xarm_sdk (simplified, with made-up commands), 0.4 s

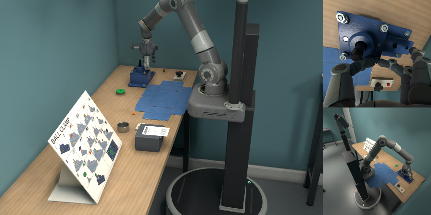R 502 -352 88, 2 -12 -99, 17 -98 12, 6, tips 0 -17 158, 30 95 176, 0 12 159, -30 98 175. Base. Camera -110 1823 953, 21 -87 -45, -97 -23 -1
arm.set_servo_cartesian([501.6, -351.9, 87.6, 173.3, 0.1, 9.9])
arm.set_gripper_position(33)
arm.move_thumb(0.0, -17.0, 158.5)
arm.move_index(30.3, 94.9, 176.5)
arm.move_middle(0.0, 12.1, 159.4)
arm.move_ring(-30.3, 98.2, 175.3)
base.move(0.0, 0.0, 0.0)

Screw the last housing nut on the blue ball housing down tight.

arm.set_servo_cartesian([501.7, -352.0, 87.7, 173.3, 0.2, 10.0])
arm.set_gripper_position(74)
arm.move_thumb(0.0, -20.5, 158.3)
arm.move_index(30.3, 94.8, 176.5)
arm.move_middle(0.0, 15.4, 159.6)
arm.move_ring(-30.3, 98.4, 175.2)
base.move(0.1, 0.0, 0.0)
